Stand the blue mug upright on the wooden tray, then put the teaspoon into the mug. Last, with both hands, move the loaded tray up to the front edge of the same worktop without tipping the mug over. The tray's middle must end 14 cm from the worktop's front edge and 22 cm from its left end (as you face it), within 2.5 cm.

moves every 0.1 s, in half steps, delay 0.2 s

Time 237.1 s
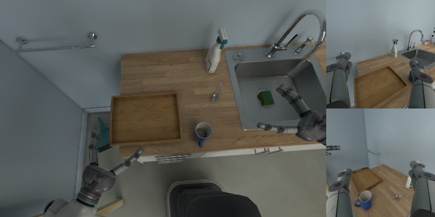C569 R585634302419507558558495582126t500425646i512574647m488574647e707663222 L463641276537510592592510462126t500575645i512426647m488426647e459722191

R501498498 L501498498
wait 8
L501498498t500499500i500501500m500501500
L513504500497502501500t500494500i500506500m500506500
L528512504495504502500t500488500i500512500m500512500
L549524511491506507500t500489500i500512500m500512500
L568532518486510510500t500494500i500499500m500499500
L582538521481512512500t500494502i500504501m500504501
L587542523477516515500t500504500i500502500m500502500
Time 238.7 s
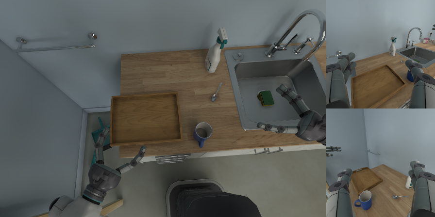C569 R585634302419507558558495581126t500425646i512574647m488574647e707663222 L473647279541518589589512457108t500563646i512437647m488437647e458722190

L591544525474518518500t500500499i500503499m500503499e442466524
L593544525472518519500t500499498i500502499m500502499e430454545
L591544525470520519500t500493501i500504501m500504501e427442561
L591544525470520519500t500481502i500515502m500515502e430434575
L593544525470520519500t500499500i500501500m500501500e442428594
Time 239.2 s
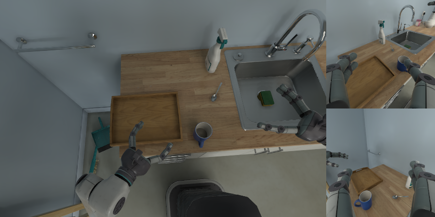C569 R585634302419507558558495581126t500425646i512574647m488574647e707663222 L495658285548542577581513442104t500561645i512440647m488440647e443711197

L593546525470520519500t500494500i500506500m500506500e467434609
L593546525472520519500t500509498i500493498m500493498e499452619
L590546526474518518500e530472617
L590552526475518516500i500494499m500494499e550488608
L585558524476516515500e558500585
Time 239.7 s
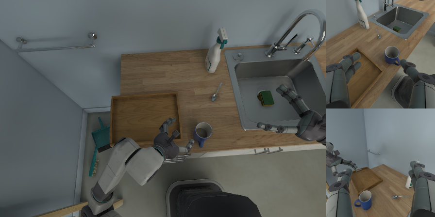C569 R585634303419507558558495581126t500425646i512574647m488574647e707662222 L520672292550569553567508426094t500556646i512445647m488445647e438697225

L571564521481514512500e555508558
L553564517486510510500e542512532
L535556510492506505500e526516511
R498496495 L519538507
L506520502
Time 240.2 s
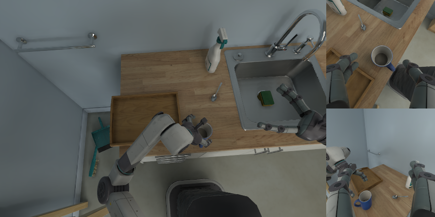C569 R586634303419507558558495581126t500425646i512574647m488574647e707662222 L540691298546583532557500418102t500560645i512441647m488441647e449699239

hold
L499498497
L499498497
hold
hold
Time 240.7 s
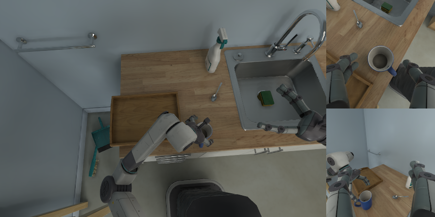C569 R586634302419507558558495582126t500425646i512574647m488574647e707662222 L541694299547582532557500418102t500560645i512441647m488441647e450700238

L497496497
L497494497
hold
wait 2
L501508498t500499500i500501500m500501500
L503520499
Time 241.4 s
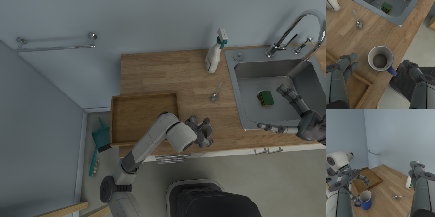C569 R586634302419507558558495582126t500425646i512574647m488574647e707662222 L540693299547582532557500418102t500560645i512441647m488441647e450700238

L506536502
L509546503t500497500i500503500m500503500
L509550505t500495500i500505500m500505500
L509550505t500496500i500505500m500505500e508520479
L507540505t500497500i500504500m500504500
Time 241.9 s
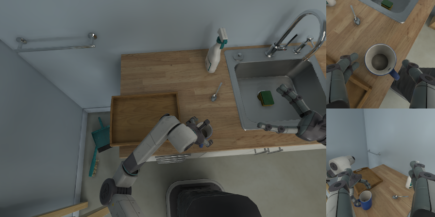C569 R586634302419507558558495582126t500425646i512574647m488574647e707662222 L543704300547583532557500418096t500557645i512444646m488444646e449703234

L506528502t500498500
L502514501t500497501i500505501m500505501
L501504498t500501500i500501500m500501500
Lt500498500i500503500m500503500
Lt500499500
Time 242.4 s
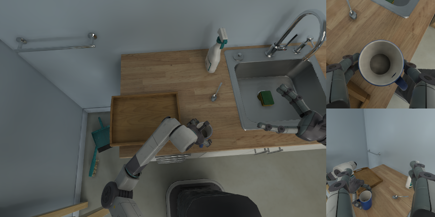C569 R586634302419507558558495582126t500425646i512574647m488574647e707662222 L544711301547582532557500418087t500554646i512449647m488449647e450705232

Lt500493500i500508500m500508500
Lt500489500i500512500m500512500
Lt500489500i500505500m500505500
Lt500502500i500501500m500499500
Lt500494500i500507500m500507500
Lt500482498i500516498m500517498
Lt500472496i500522497m500523497
L499496497
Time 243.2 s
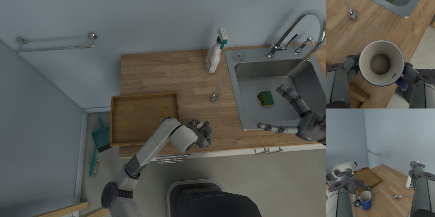C569 R586634302419507558558495582126t500425646i512574647m488574647e707662222 L544711301547582532557500418071t500546646i512458647m488458647e450705232

L499482497t500470494i500524496m500524496
L496464499
L492438499500498500500
L482420502500494500500e505478534
L459418508500488500500e494476523
L434428517500484500500e477472511
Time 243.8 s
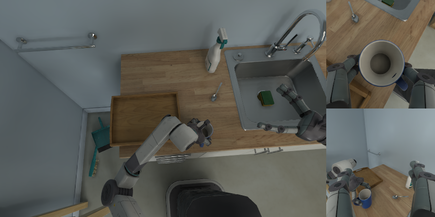C569 R586634302419507558558495582126t500425646i512574647m488574647e707662222 L543702301546583533558500418070t500545645i512458647m488458647e451702237

L413454524500480500500e462476488
L401476526500478500500e455482471
L394490528500476500500e453486460
L396496528500476500500
L401496528500474500500
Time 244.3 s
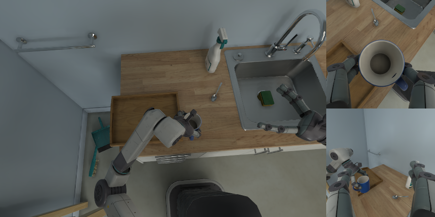C569 R585634302419507558558495582126t500425646i512574647m488574647e707662222 L522690307540583540571500429070t500545645i512458647m488458647e441696232

L401496528500474500500
L396496528500474500500e469486463
L396498528502476501500e476490466
L401506528502478501500
L405518527500480500500
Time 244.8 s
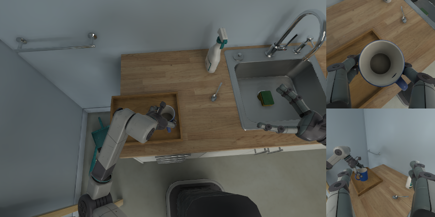C569 R585634302419507558558495582126t500425646i512574647m488574647e707662222 L495690315530582548585499448070t500545645i512458647m488458647e432692222

L425542520500482500500
L448558513499486502500
L475556506e504518476
L491542501
L499520497
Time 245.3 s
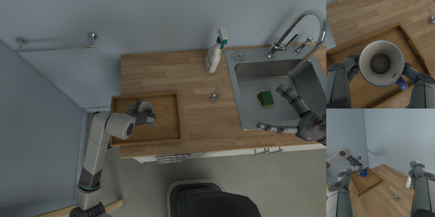C569 R585634302419507558558495582126t500425646i512574647m488574647e707662222 L475700322522583552592500461070t500545645i512458647m488458647e429693213

hold
hold
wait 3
L503496497
L505496498
hold
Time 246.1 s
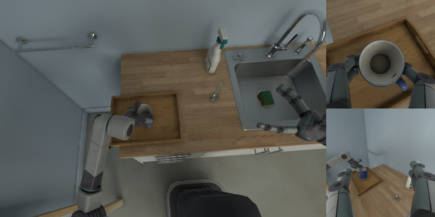C569 R585634302419507558558495582126t500425646i512574647m488574647e707662222 L474705322522583552592500461070t500545645i512458647m488458647e429694211

L501494498
hold
hold
L499504497
L501510496
L501514496
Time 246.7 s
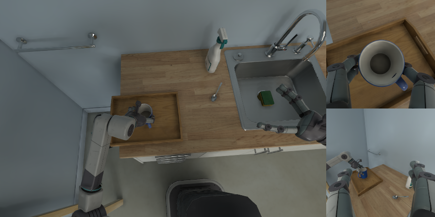C569 R585634302419507558558495582126t500425646i512574647m488574647e707662222 L474705322522583552592500461070t500545645i512458647m488458647e429694211

L501514498t500478497i500518498m500518498
L499508497t500492500i500506500m500506500
Lt500501500i500499500m500499500
Lt500501500i500499500m500499500
Lt500501500i500498500m500498500
